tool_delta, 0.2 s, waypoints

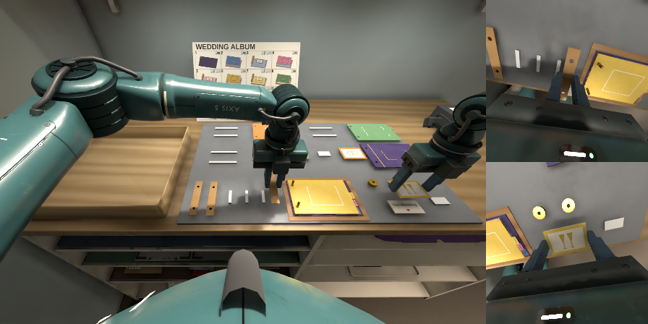R 420 372 300, 0 100 0, 100 0 0, 74. L 77 370 311, -1 100 0, 100 1 1, 19. Base. Head 0 44. Camera 440, 0 69 72, 100 0 0

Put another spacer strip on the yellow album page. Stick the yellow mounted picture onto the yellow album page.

R503450500501500500494 L501530501499501500494 B500500500 E499500
